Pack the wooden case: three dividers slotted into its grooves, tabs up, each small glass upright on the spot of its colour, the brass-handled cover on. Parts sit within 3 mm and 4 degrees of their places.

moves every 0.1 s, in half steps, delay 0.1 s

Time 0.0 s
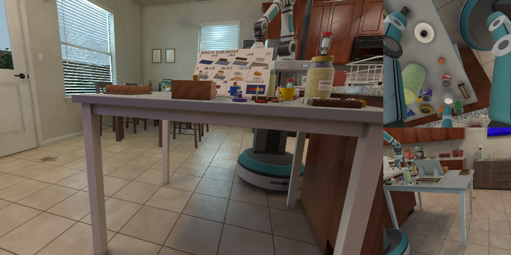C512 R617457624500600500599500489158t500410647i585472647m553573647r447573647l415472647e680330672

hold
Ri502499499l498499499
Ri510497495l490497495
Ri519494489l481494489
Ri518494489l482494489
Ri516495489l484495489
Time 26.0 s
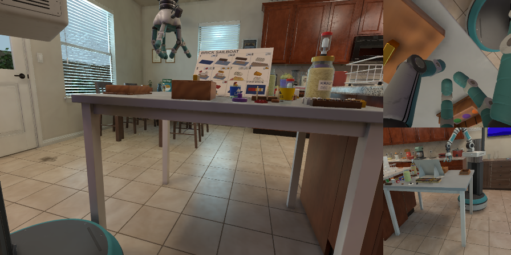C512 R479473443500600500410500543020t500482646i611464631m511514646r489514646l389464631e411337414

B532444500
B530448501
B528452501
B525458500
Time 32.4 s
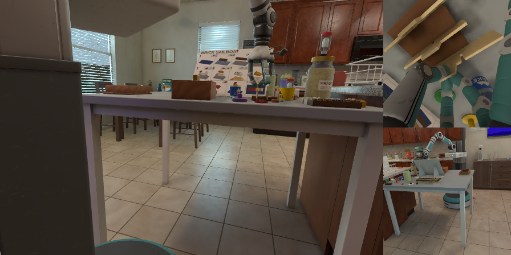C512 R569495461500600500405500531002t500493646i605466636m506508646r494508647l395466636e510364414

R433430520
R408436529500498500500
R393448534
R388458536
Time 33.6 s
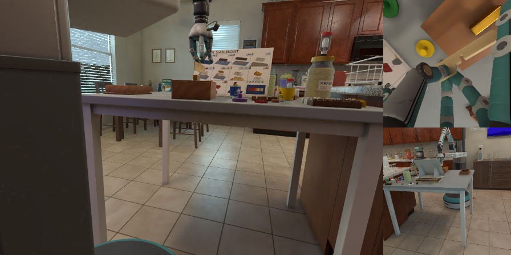C512 R505472483502600501404501529002t500493646i600468640m506508647r494508647l400468640e474341412

R383514536503500501500r508491493l500499500
R384516538
R384516538503500501500
R384516538
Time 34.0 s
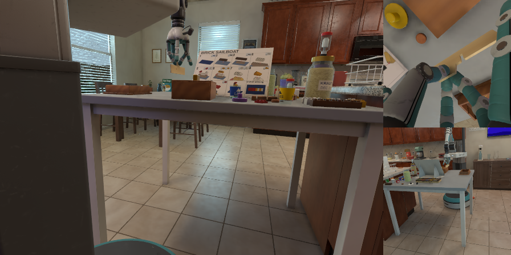C512 R479474492502600502404501529002t500493646i600468640m506508647r494508647l401467640e464342417

R383514536
R383514536m494493495l500501500
R384514538503500501500
R384514538
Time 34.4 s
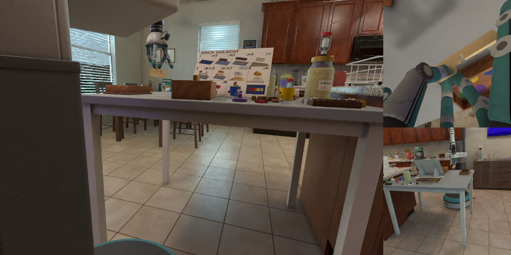C512 R450479502502600503404501529002t500493646i600468640m506508647r494508647l401468641e451348425

R383514536r508490493l501500501
R387514534
R401516532
R422518524503500501500
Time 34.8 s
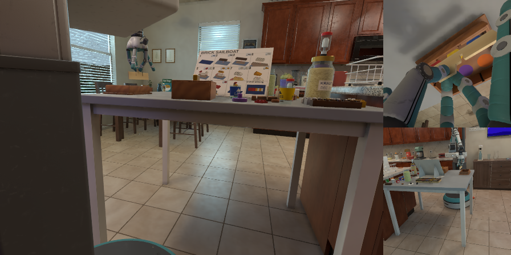C512 R425482510502600503404501530002t500493646i600468640m506508647r494508647l401468641e440355431

R452518513l499500499
R479518506
hold
R499502498l502501501
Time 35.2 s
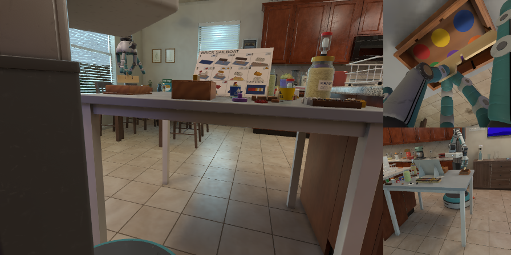C512 R416486513502600504404501530002t500493646i600468640m506508647r494508647l402468641e437359434

Rl504501502
hold
R501498497l504501502
R505500496501500504500l504501502
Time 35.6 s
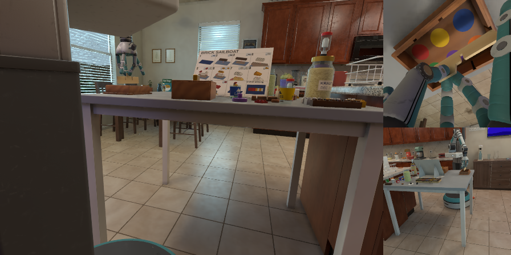C512 R416487513502600504404500530002t500493646i600468640m506508647r494508647l404469642e437359434

R507502495505500507500
R505504496t501511494m494494496l504501502
R501506497
R499512498
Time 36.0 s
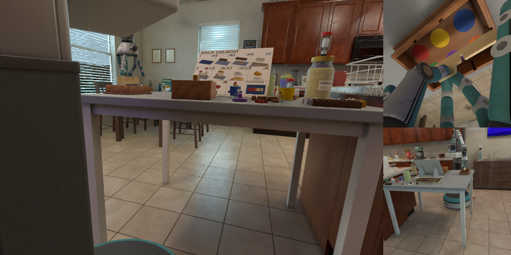C512 R417488513499600506404497529002t500493646i600468640m507508647r494508647l409470644e438359434

R499514498
R501508496
R500502494498500501500
R501502496496500501500
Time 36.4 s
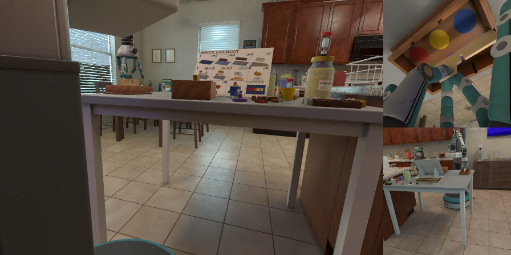C512 R416490513499600506404497529002t500493646i600468640m507508647r494508647l410470645e437360435

R502506499494500502500
R503508501494500502500
R500508500t501511493r508489492l501501500
R500502500
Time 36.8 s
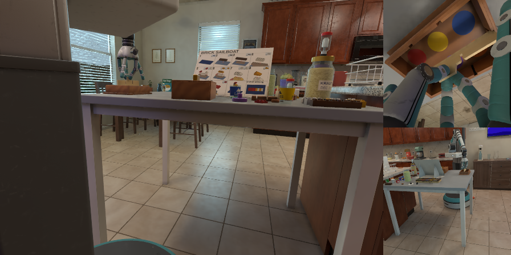C512 R417492513497600502405497530002t500493646i600468640m506508647r494508647l410470645e438362437

hold
R501498497
hold
R499500498
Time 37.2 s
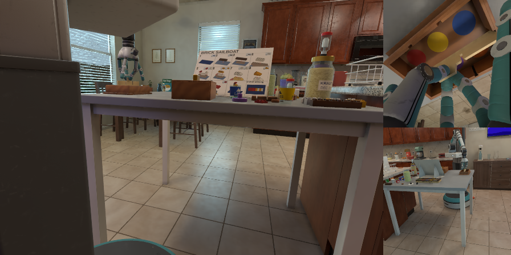C512 R417493513497600502405497530002t500493646i600468640m506508647r494508647l411471645e438362437

R499512498
R501526497497500499500t501508495i500499500m495495497r506492494
R501528497t500503498i500499500m498498499r502497498
R499520498t500499500i501500500m500501500r500501500
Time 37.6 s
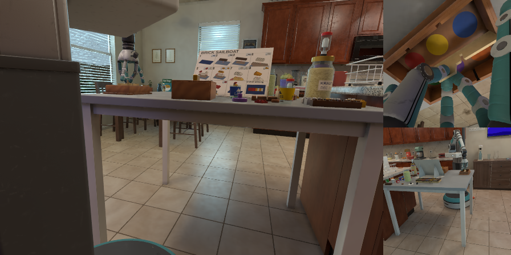C512 R417497513498600501405498530003t500493646i599468640m507508647r494508647l411471645e437364438

R499510498
Rt500499500m501501500r500501500
Rr500501500
Rt500497499i499500501m502502499r498502499
Rt500492499i504498497m503505499r497504499l492497496
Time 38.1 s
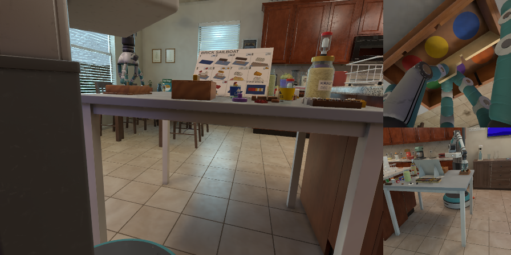C512 R417499513498600501405498530007t500491647i600468640m508510648r493510647l411471645e437366440

Rt500492500i508497494r497505499l487496492
Ri509497492l487496492
Rl487496491
Ri507498494l491497494
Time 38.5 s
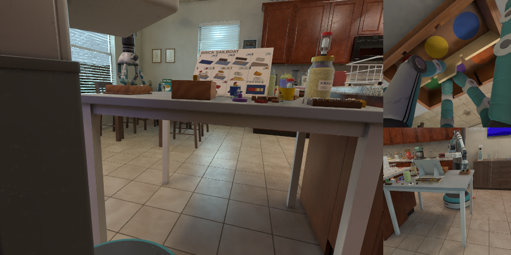C512 R417499513498600501405498530018t500483646i605466636m510514647r490514646l401468639e437366440

R501494497i507498494l493497495
R501484497i506498495l494498496
R503472497i504499496l495498496
R514468493
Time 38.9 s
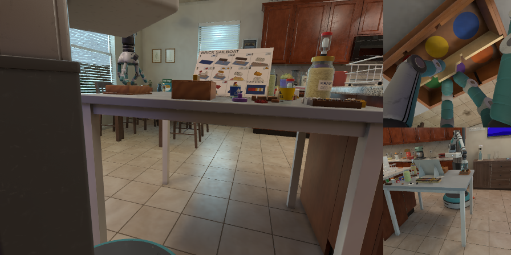C512 R417498513498600501405498530020t500482646i611464631m511514647r490515646l391464632e437365439

R535470485
R568472476
R598476465499500498500
R613482459
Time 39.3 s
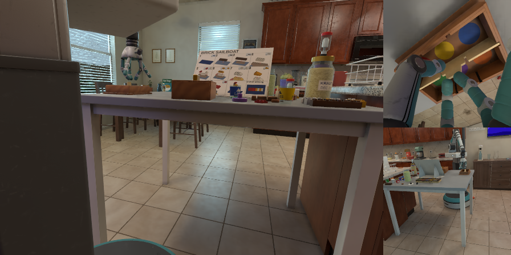C512 R425491510498600501405497530020t500482646i613464629m511515647r490515646l387463629e442359436

R617484460
R619482459
R619482457
R617482458
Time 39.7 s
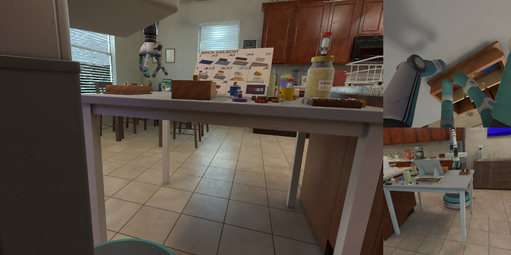C512 R450488502498600501405498530020t500482646i613464629m511515647r490515646l387463629e453352430

R617482458
R619482457
R619484457
R617486458
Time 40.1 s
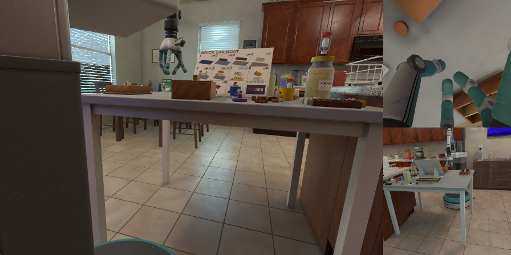C512 R476484493498600501405498530020t500482646i613464629m511515647r490515646l387463629e465347423

R617488458499502496500
R619492457
R619496457499500498500
R619502457
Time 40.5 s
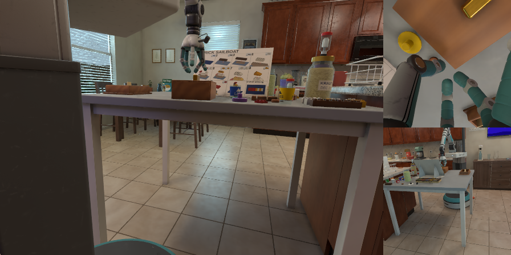C512 R502482484499600501405499530020t500482646i613464629m511515647r490515646l387463629e476346418

R619506459
R617510458
R617512458
R617512458
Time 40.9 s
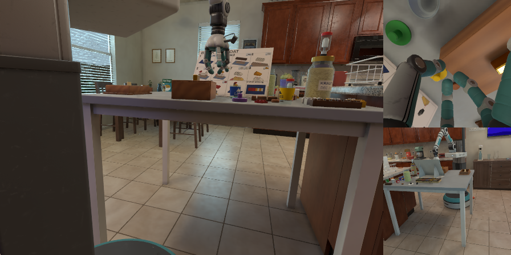C512 R528484476499600500405498530020t500482646i613464629m511515647r490515646l387463629e488349416

R619510457
R619510457499500496500
R619512457
R617512458
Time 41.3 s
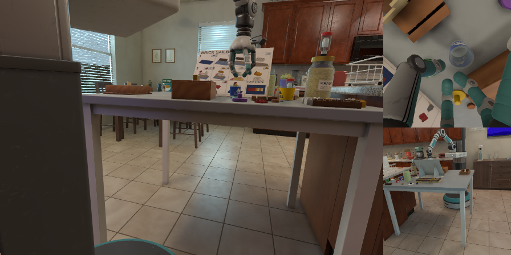C512 R554487467499600500405499530020t500482646i613464629m511515647r490515646l387463629e501355414

R615510459
R603510463
R588508468
R561504476
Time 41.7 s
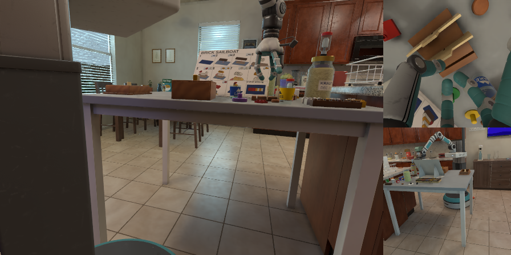C512 R579489458499600500405499530020t500482646i613464629m511515647r490515646l387463629e514365411

R535502485
R515500495
hold
hold
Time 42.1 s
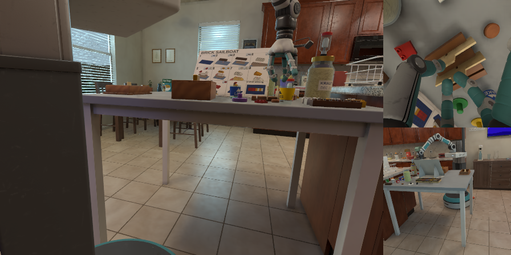C512 R589491455500600500405500530020t500482646i613464629m511515647r490515646l387463629e518369410

hold
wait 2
R497498499
hold
hold
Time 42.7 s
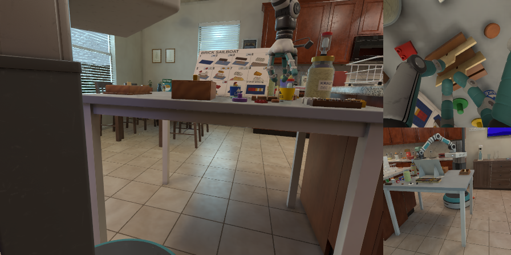C512 R588491455500600500405500530020t500482646i613464629m511515647r490515646l387463629e518369410

R499500498
R497510499
R497522499t500501500m499498500r500499500
R499528498t500505500m497496500r502496500
R499526498502502499500
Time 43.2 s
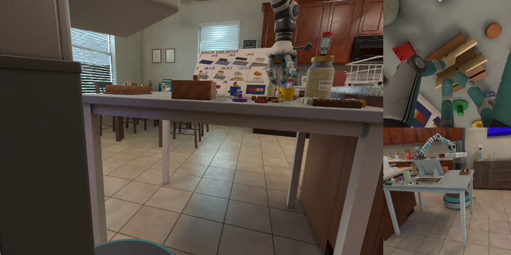C512 R588493455500600500405500530020t500482646i613464629m511514647r490515646l387463629e519371410

R499520496t500505500m496495500r503496500
R499514496t500505500m496495499r503496500
R499506498t500505500m496495499r503496500
Rt500505500m496495500r503496500
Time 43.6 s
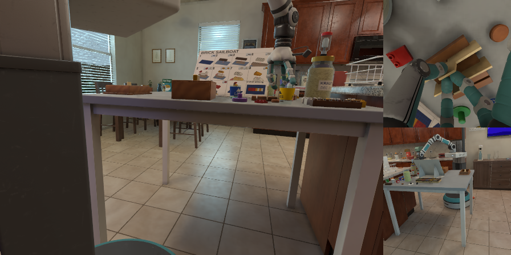C512 R588498455500600500405500531009t500488647i613464629m507509647r492511647l387463629e520373411

Rt500502500m497496501r504496500
Rt500499499m499500499r505495501
Rt500505497i499500501m496495496r504497497
Rt500510495i495501504m494493494r505494494l503501503
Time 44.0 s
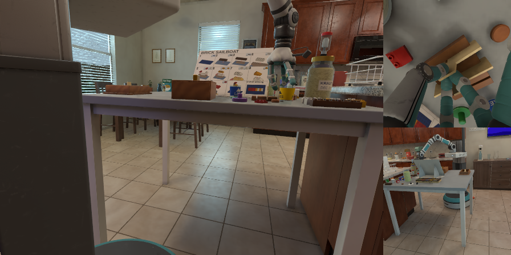C512 R588498455500600500405500531004t500490647i613464629m506507649r493508649l387463629e520373411

R499496498t500513493i494502505m492490492r507492491l507502506
R499484498i494502505l507503506
R497466499500498500500i494502505l507502506
R488440502500496500500i494502505m492490493l506502505
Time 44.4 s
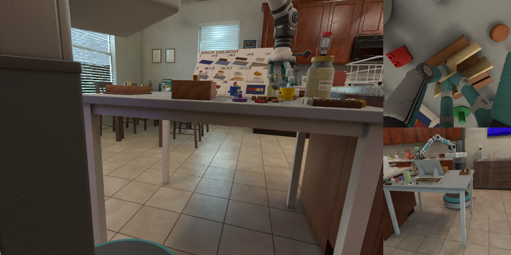C512 R588497455500600500405500531002t500492646i608465633m506507647r494508647l393465634e520373411

R473420508500492500500t500510494i494502504l506502505
R444420520500482500500i494502504
R416434532501474502500i494502504m492489493
R397458539501470502500i493502504
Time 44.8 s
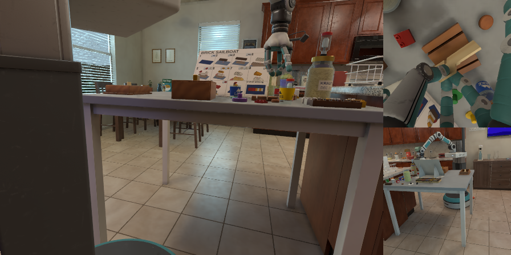C512 R582483458501600500403500524002t500492646i601467638m506507647r494508647l399467639e512362409

R388478543501468502500i493502504
R383492542501470502500i493502504
R383498542501470502500i494502503m492489492
R383502542501470502500
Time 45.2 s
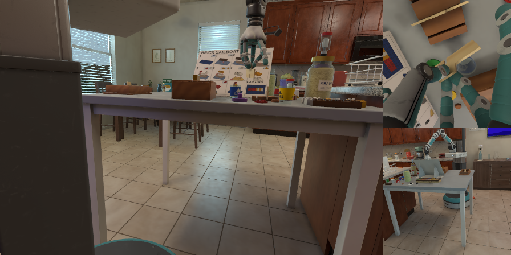C512 R555477469500600501400500498002t500492646i592470643m506507648r494508647l400468640e496351412

R383500540501470502500
R385498540501470502500
R385496541501470504500
R383496542501470504500
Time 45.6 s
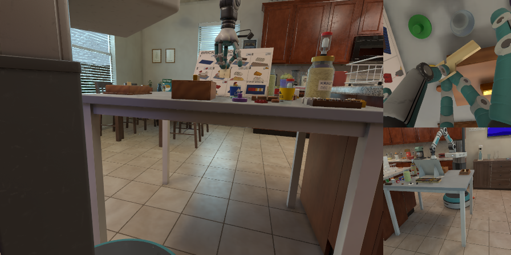C512 R529477478499600501403499475002t500492646i589471645m506507648r494508647l400468640e485347415

R383496542501470504500
R383498542503470503500
R385500541503470501500
R385498541503470501500
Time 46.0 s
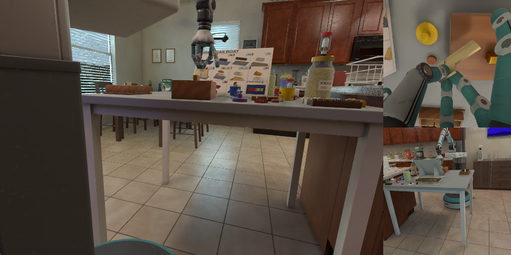C512 R507477487497600501410498456002t500492646i589471645m506507648r494508647l400468640e477346417

R385500541503470503500r508493494
R385502541503470503500
R383502542501470502500
R383504542501470502500
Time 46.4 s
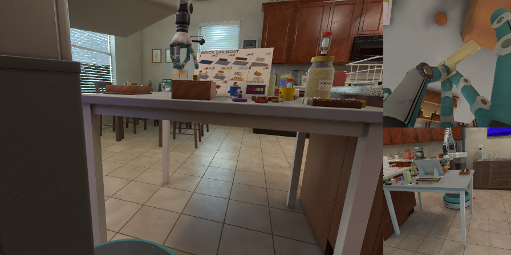C512 R482478497496600502423498437002t500492646i589471645m506507648r494508647l400468640e467346422

R385506541503470503500
R385506541503468503500
R385508541503468503500
R383506542503468501500
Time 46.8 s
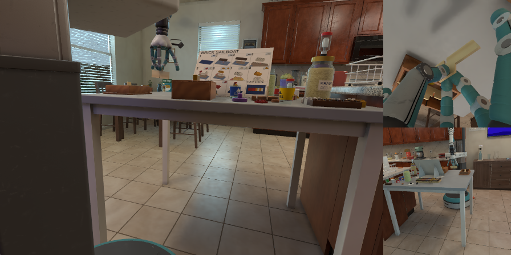C512 R456479506495600501440498420002t500492646i589471645m506507648r494508647l400468640e457350428

R385504541503470501500
R392504537503472501500
R401506533503474501500
R427510526503480501500
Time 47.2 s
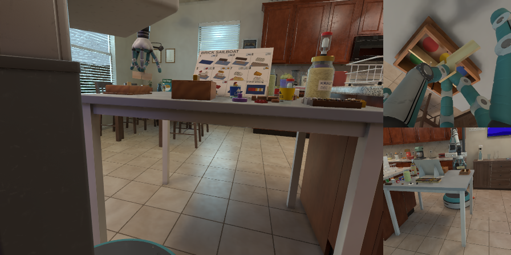C512 R431481516495600501459499409002t500492646i589471645m506507648r494508647l400468640e446357434

R453514517503486501500
R477520506
R494522500
R501514497
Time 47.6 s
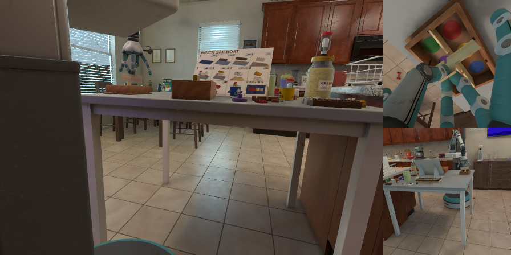C512 R419485520494600502470500405002t500492646i589471645m506507648r494508647l400468640e440362438

hold
hold
Rm491488491
hold
Rt500510495r507491494
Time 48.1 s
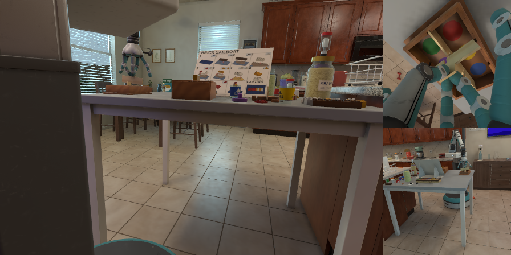C512 R419487520494600502470500405002t500492646i589471645m506507648r494508647l400468640e440363438

R501496497
hold
hold
hold
R499502496499502498500
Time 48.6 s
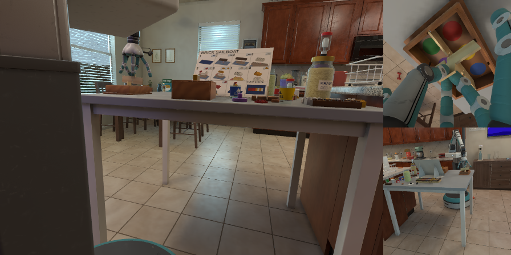C512 R419486520494600502470500405002t500492647i589471645m506507648r494507647l400468640e440363438

R498504494498504494500
R498506494499504496500
R499506496
R501510497
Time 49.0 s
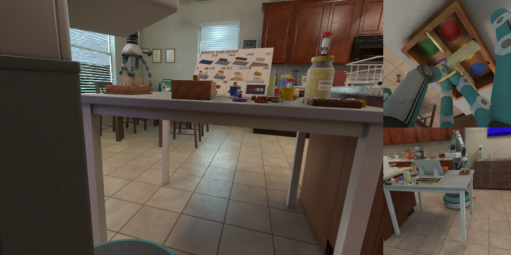C512 R419488520496600501468500405002t500492647i589471645m506507648r494507647l400468640e440364439

R501512497
R503510497499500498500
R503504497
R499502498498500494500
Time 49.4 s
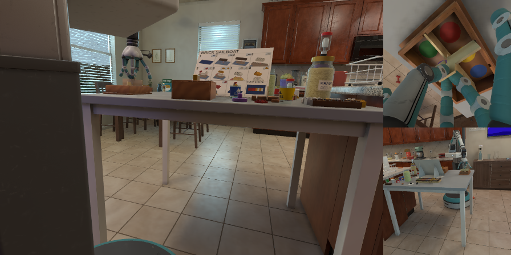C512 R419490520497600501468500405002t500492647i589471645m506507648r494507647l400468640e439365440

R496504499497500491500
R496506499497500492500
R497508497499500496500t500510494m492488491r508492493
hold
